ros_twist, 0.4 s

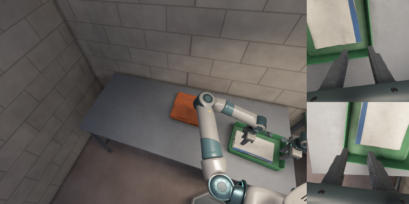R 505 -127 193, -1 0 -100, 100 -1 -1, 42. L 509 110 193, -1 0 -100, -100 1 1, 42. Base. Camera -113 386 1342, 48 33 -81, 44 -89 -10

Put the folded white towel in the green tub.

right_twist: {linear: {x: -0.010, y: 0.000, z: 0.005}, angular: {x: 0.00, y: 0.00, z: 0.00}}
right_gripper: {position: 0.041}
left_twist: {linear: {x: -0.010, y: 0.000, z: 0.005}, angular: {x: 0.00, y: 0.00, z: 0.00}}
left_gripper: {position: 0.042}
cmd_vel: {linear: {x: -0.239, y: 0.000}, angular: {z: 0.000}}
